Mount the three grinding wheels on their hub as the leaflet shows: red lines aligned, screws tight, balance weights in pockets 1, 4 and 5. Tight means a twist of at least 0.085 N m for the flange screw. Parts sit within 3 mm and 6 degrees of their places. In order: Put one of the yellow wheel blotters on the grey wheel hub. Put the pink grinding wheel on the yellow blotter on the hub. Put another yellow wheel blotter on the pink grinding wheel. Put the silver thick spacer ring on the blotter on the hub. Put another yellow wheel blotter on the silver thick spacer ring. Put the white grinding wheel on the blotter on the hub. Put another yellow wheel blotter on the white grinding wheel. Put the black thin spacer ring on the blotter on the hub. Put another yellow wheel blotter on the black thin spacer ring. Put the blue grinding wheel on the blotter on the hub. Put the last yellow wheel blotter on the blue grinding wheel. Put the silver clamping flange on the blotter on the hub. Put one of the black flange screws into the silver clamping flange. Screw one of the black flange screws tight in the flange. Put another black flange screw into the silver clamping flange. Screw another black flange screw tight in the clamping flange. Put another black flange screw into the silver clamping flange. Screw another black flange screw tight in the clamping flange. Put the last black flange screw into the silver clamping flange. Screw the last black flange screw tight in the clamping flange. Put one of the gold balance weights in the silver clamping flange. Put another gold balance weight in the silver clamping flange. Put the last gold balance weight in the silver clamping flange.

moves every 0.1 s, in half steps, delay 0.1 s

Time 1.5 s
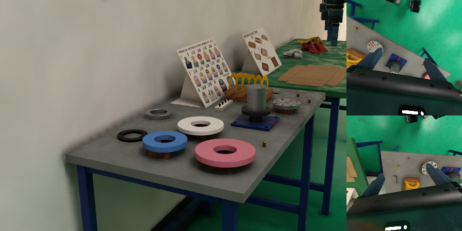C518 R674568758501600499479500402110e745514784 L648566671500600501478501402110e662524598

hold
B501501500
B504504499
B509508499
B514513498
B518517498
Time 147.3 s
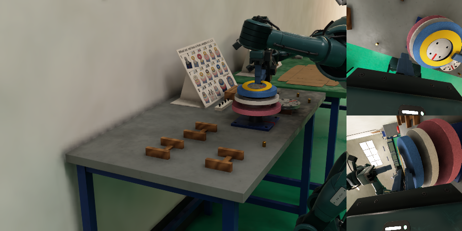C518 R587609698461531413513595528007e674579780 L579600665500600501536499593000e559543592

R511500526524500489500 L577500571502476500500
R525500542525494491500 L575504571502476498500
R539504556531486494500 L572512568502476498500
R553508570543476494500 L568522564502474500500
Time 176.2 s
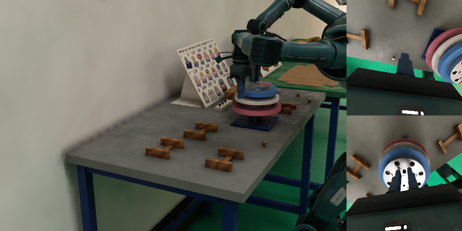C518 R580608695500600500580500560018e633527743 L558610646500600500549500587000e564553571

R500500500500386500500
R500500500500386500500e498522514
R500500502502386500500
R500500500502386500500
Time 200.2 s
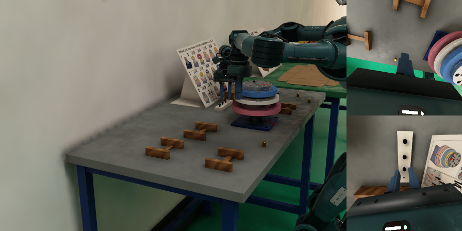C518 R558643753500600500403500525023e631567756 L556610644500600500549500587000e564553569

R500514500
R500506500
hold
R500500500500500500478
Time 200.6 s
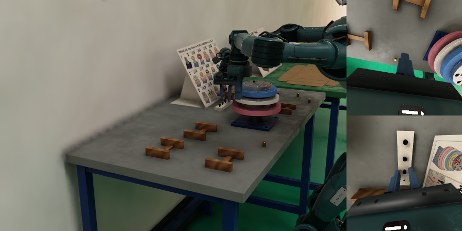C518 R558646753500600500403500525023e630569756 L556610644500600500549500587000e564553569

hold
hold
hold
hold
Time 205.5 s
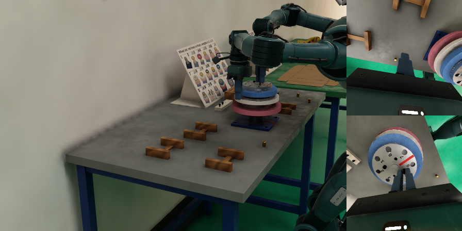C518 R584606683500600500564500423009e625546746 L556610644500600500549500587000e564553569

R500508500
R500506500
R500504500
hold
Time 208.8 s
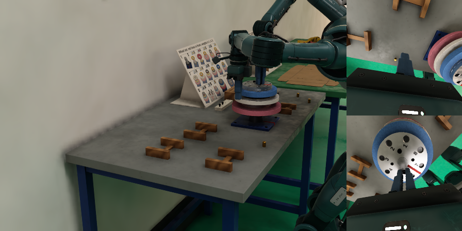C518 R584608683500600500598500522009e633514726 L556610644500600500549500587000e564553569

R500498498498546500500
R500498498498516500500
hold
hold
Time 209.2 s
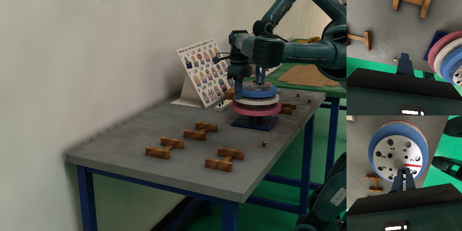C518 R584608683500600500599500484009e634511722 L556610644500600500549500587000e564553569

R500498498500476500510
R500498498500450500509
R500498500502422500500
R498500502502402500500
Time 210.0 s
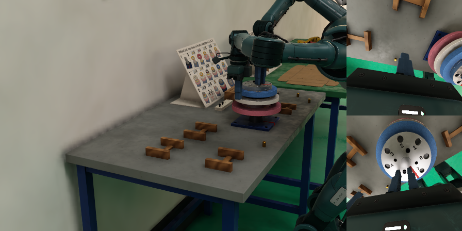C518 R584608683500600500573500568018e631518731 L556610644500600500549500587000e564553569

R500500500500390498500
R498500500502388500500
R500500500502388500500e493526519
R502500500500390500500
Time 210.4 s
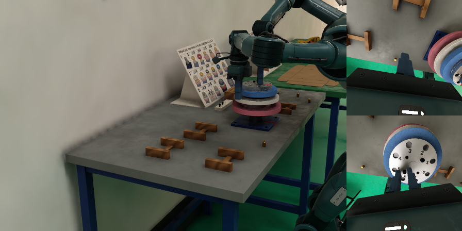C518 R584607683500600500501500600018e629526737 L556610644500600500549500587000e564553569

R500500500500388500500
R500502500502388500500
R500502500502388500500e494522511
R500500500500388500500
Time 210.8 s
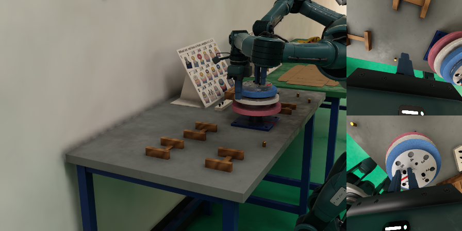C518 R584607683500600500429500570018e628532741 L556610644500600500549500587000e564553569

R500500502500390500500
R500500500502390500500
R500500500502388500500
R500500500502388500500e497518506
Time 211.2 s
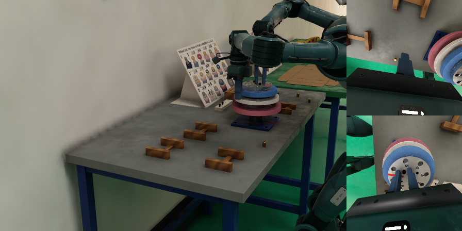C518 R584607683500600500400500498018e627537743 L556610644500600500549500587000e564553569

R500500500500390500500
R500500500500390500500
R500500500502388500500
R500502500502388500500
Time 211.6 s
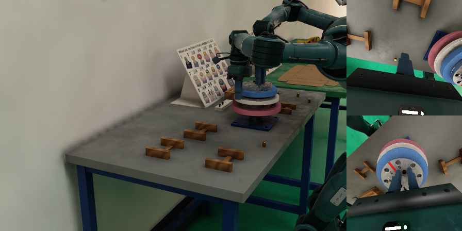C518 R584607683500600500432499426018e626541745 L556610644500600500549500587000e564553569

R500502500502388500500e496514501
R500500500502392498500
R500500500502410500500
R500500500500436500500
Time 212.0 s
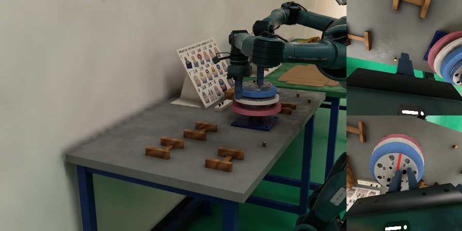C518 R584607683500600500506500400018e625545745 L556610644500600500549500587000e564553569

R500500500500464500500
R500500500
hold
hold
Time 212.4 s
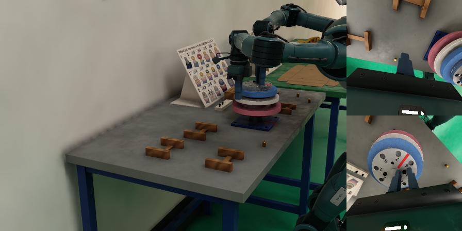C518 R584607683500600500536500407018e625546746 L556610644500600500549500587000e564553569

R500502500
R500504500500500500482
hold
hold
hold
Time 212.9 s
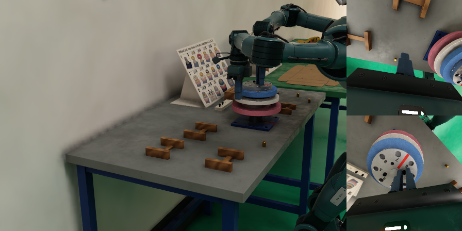C518 R584608683500600500536500407009e625547746 L556610644500600500549500587000e564553569

R500500500500504500500
R500500500500524500500
R500500500500548500500
R500500500500576500500e503484496
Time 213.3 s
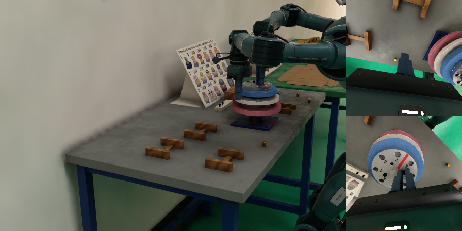C518 R584608683500600500530500405009e625546746 L556610644500600500549500587000e564553569

R500500500498598500500
R500500500498608500500
R500500500498610500500
R500500500498612500500e505476495
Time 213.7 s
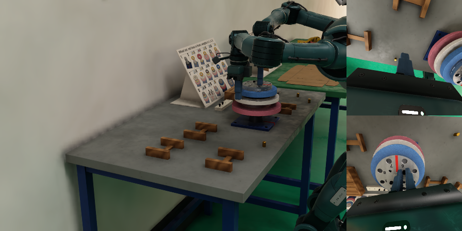C518 R584608683500600500466500406009e626544745 L556610644500600500549500587000e564553569

R500500500498612500500
R500500500500612500500
R500500500500610500500
R500500500500612500500
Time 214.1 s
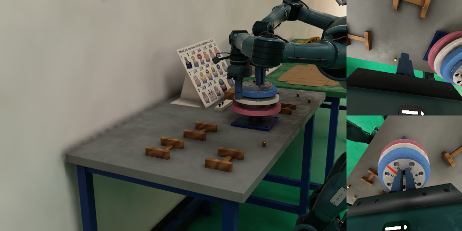C518 R584608683500600500409500459009e626539744 L556610644500600500549500587000e564553569

R500498500498612500500
R500498500498612500500e506472489
R500498498500612500500
R500498498500612500500
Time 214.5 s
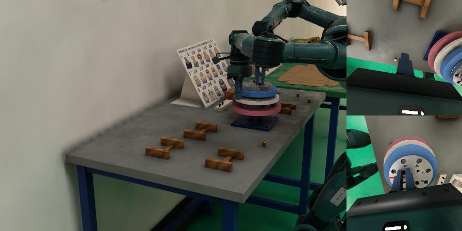C518 R584608683500600499407501538009e627535742 L556610644500600500549500587000e564553569

R500498498500610500500
R500498498498610502500
R500498498498612502500e509468481
R500498498498612500500
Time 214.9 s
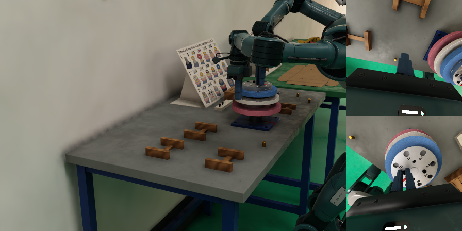C518 R584608683500600500463500593009e628529739 L556610644500600500549500587000e564553569

R500498498498610500500
R500498498498610500500
R500498498498612500500
R500498498498612500500e508466467
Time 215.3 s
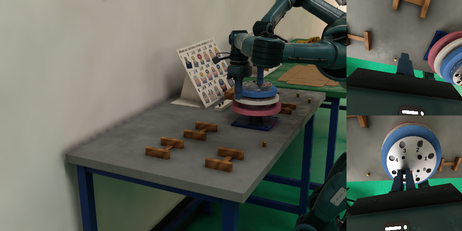C518 R584608683499600500541500591009e630523735 L556610644500600500549500587000e564553569

R500498498498612500500
R500498498498612500500
R501498496498608500500
R501498496498588500500
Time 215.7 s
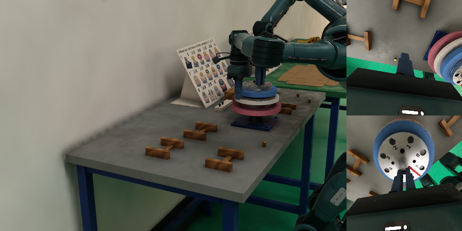C518 R584608683500600500595500533009e632516728 L556610644500600500549500587000e564553569

R499498496500564500500
R499498496500536500500
hold
L500500500
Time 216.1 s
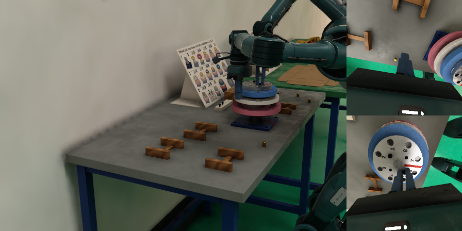C518 R584608683500600501599500484009e633512723 L556610644500600500549500587000e564553569

hold
R500500500500500500500
hold
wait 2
R500498498498476500510
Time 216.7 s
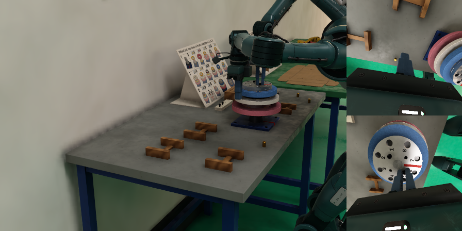C518 R584608683500600501598500482009e634512723 L556610644500600500549500587000e564553569

R498498498498448500508
R500498498500420500500
R500500500502402500500
R500502500502390500500
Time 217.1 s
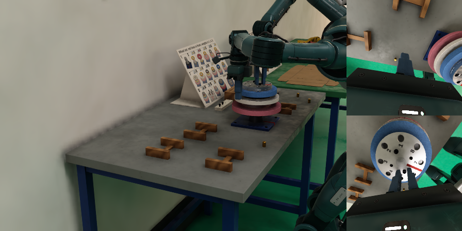C518 R584608683500600500597500524017e633515727 L556610644500600500549500587000e564553569

R500500502502388500500
R500500502500388500500
R500500500500388500500
R500502500502388500500
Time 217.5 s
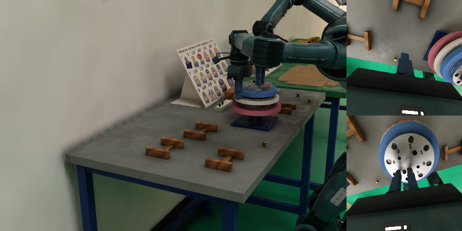C518 R584608683500600500549500587017e630522734 L556610644500600500549500587000e564553569

R500502500502388500500
R500500500500388500500e494526517
R500500502500388500500
R500500500502388500500
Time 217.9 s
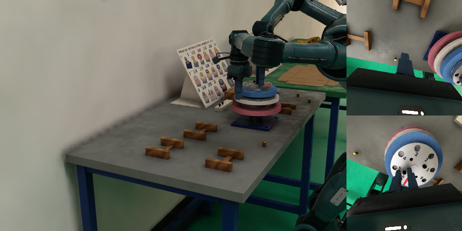C518 R584608683500600500471500596017e629528739 L556610644500600500549500587000e564553569

R502500500502388500500
R500500500500388500500
R500500500500388500500e496522512
R500500500500388500500
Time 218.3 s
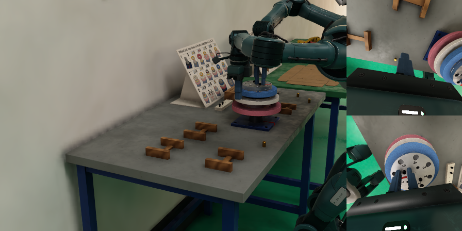C518 R584608683500600500410500544017e627534742 L556610644500600500549500587000e564553569

R500500500502388500500
R500502500502388500500
R500502500502388500500
R500500500500388500500e497516506
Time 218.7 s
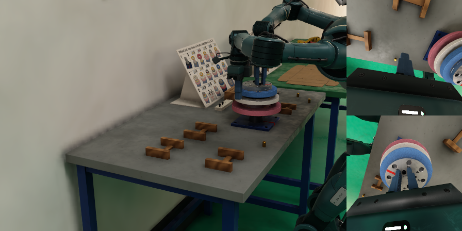C518 R584608683500600500406500465017e626539744 L556610644500600500549500587000e564553569

R500500500500388500500
R500500500502388500500
R500500500502388500500
R500500500502388500500
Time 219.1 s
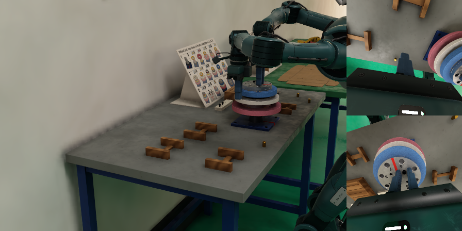C518 R584608683500600500460500408017e626543745 L556610644500600500549500587000e564553569

R500500502502392500500
R500500500500410498500
R500500500500434498500
R500502498500464500500e500496498
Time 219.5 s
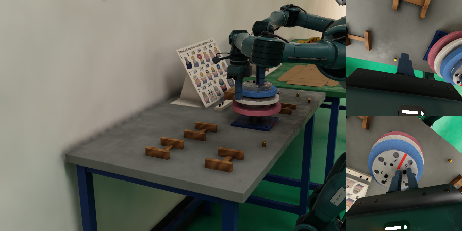C518 R584608683500600500529500404017e625547746 L556610644500600500549500587000e564553569

hold
R500500500
hold
R500500500500500500483
hold
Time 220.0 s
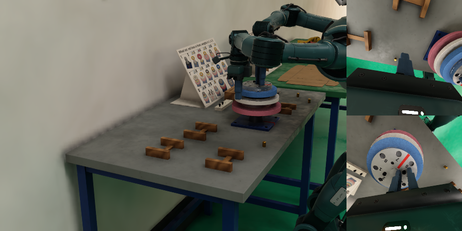C518 R584608683500600500539500408017e625547746 L556610644500600500549500587000e564553569

hold
hold
R500500500500504500500
R500500500500524500500
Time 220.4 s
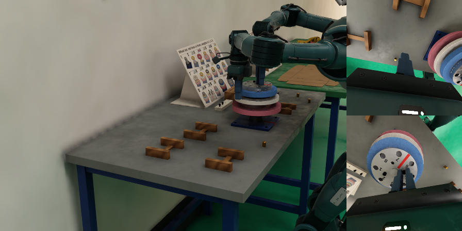C518 R584608683500600500539500408009e625547746 L556610644500600500549500587000e564553569

R500500500500548500500
R500500500500576500500
R500500500500598500500
R500500500498610500500
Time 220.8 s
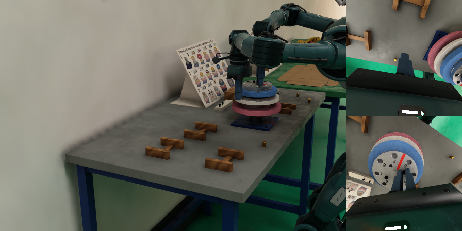C518 R584608683500600500508500400009e625546746 L556610644500600500549500587000e564553569

R500500500498612500500
R500500500498612500500e503478494
R500500500500612500500
R500500500500612500500
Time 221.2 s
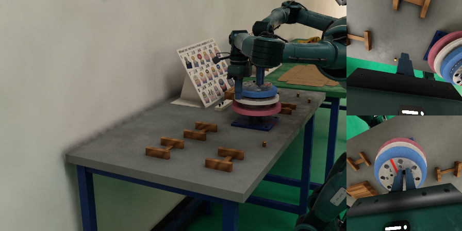C518 R584608683500600500434500425009e626542745 L556610644500600500549500587000e564553569

R500500500498612500500
R500498498498612502500
R500498498500614502500e505474491
R500498498500612500500
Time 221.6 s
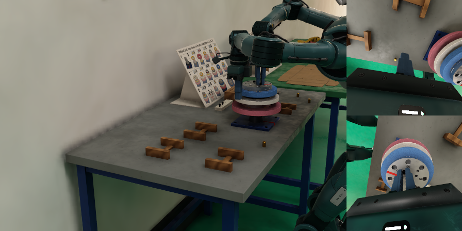C518 R584608683500600500400500496009e627538744 L556610644500600500549500587000e564553569

R500498498498612500500
R500498498498612500500e506472487
R500498498498612500500
R500498498498612500500
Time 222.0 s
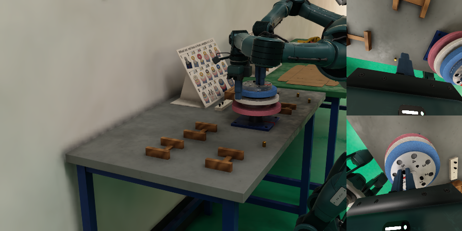C518 R584608683500600500428500570009e628533741 L556610644500600500549500587000e564553569

R500498498498612500500
R500498498498614500500e509468481
R500498498500612500500
R500498498500612500500
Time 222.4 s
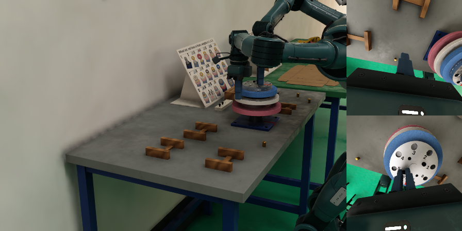C518 R584608683500600500502500600009e629527738 L556610644500600500549500587000e564553569

R500498498498612500500
R500498498498612500500
R500498498498612500500
R500498498500612500500
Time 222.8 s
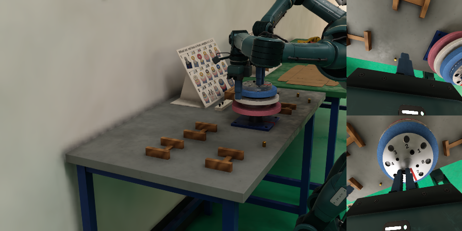C518 R584608683500600500574500567009e631521733 L556610644500600500549500587000e564553569

R500498498500608500500e511464461
R500498498498590500500
R500498498498564500500
R500498498500536500500
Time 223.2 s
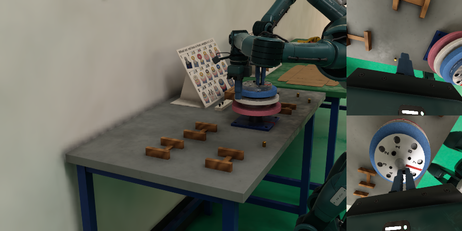C518 R584608683500600500600500499009e633514726 L556610644500600500549500587000e564553569

hold
hold
hold
R500498498500476500510
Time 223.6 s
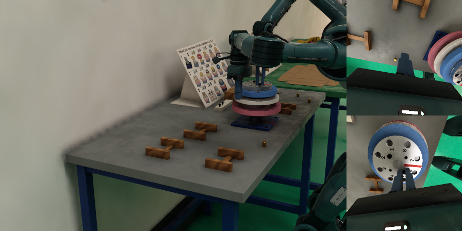C518 R584608683500600500598500483009e633513724 L556610644500600500549500587000e564553569

R500498498500450500509
R500498498500420500500
R500500500500398500500
R500500502500390500500
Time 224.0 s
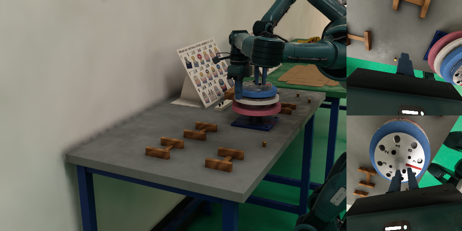C518 R584608683500600500599500515018e632515727 L556610644500600500549500587000e564553569

R500500502502388500500
R500500500502388500500
R500502500500388500500
R500502502500388500500
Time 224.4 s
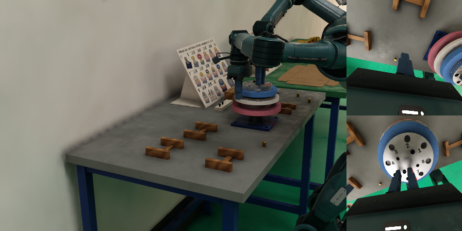C518 R584608683500600500557500582018e630522734 L556610644500600500549500587000e564553569

R500500500502386500500
R500500500502388500500e494526515
R500500500500388500500
R500500500500388500500
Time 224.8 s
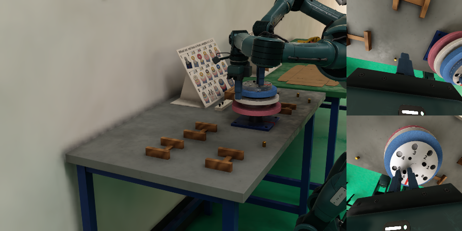C518 R584608683500600500480500598018e628529739 L556610644500600500549500587000e564553569

R500500500500388500500
R500502500502386500500e495522509
R500502500502386500500
R500500500502388500500
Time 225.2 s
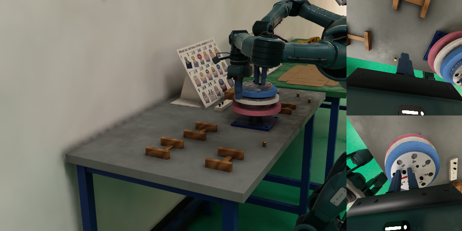C518 R584608683500600500415500553018e627535742 L556610644500600500549500587000e564553569

R500500502500388500500
R500500500500388500500
R500500500500388500500e497516506
R500500500502388500500
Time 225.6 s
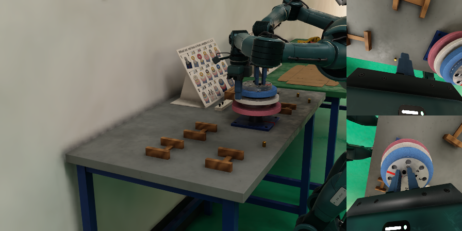C518 R584608683500600500403500475018e626540744 L556610644500600500549500587000e564553569

R500500500502388500500
R500500500502388500500
R500500500502386500500
R500500500500386500500
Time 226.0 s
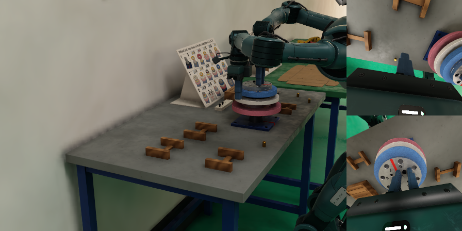C518 R584608683500600500452500412018e626544745 L556610644500600500549500587000e564553569

R500502500500390498500e498512502
R500502500502410500500
R500500500502436500500
R500500500500464500500
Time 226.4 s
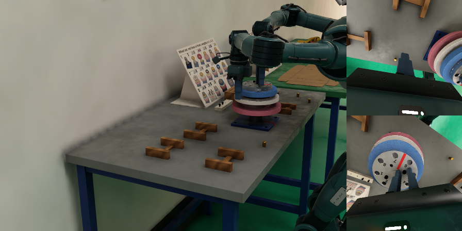C518 R584608683500600500525500403018e625547746 L556610644500600500549500587000e564553569

hold
hold
hold
hold
R502500500500500500483
